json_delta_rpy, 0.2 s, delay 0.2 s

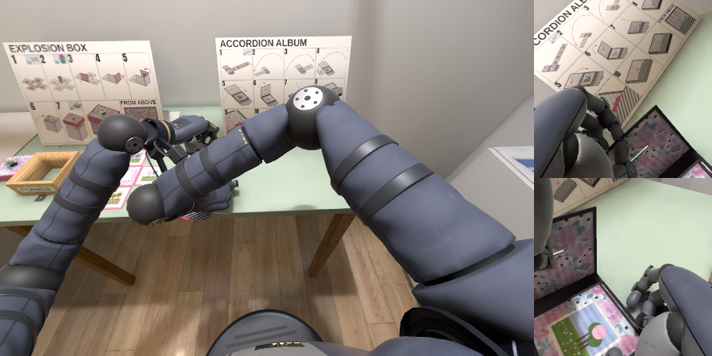R 489 70 5, 54 9 -83, 14 -99 -1, 31, tips 16 14 109, 17 76 107, 6 44 74, -10 40 66, -22 39 59. L 572 68 91, 26 -23 -94, -70 63 -35, 0, tips 18 -40 103, 20 -55 104, 6 -44 67, -10 -40 60, -21 -39 54. Head -10 50. Camera 124 -12 469, 64 -11 -76, -17 -99 0

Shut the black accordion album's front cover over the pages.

{"right": {"grip": 0.33}, "left": {"position": {"x": 0.0, "y": -0.1, "z": 0.0}, "thumb": {"thumb_x": -0.1, "thumb_y": -2.8, "thumb_z": -1.1}, "index": {"index_x": 0.3, "index_y": 1.4, "index_z": -0.5}, "middle": {"middle_x": 0.0, "middle_y": -1.0, "middle_z": -0.9}, "ring": {"ring_x": -0.4, "ring_y": -0.8, "ring_z": -1.0}, "little": {"little_x": -0.2, "little_y": -0.5, "little_z": -1.0}}}
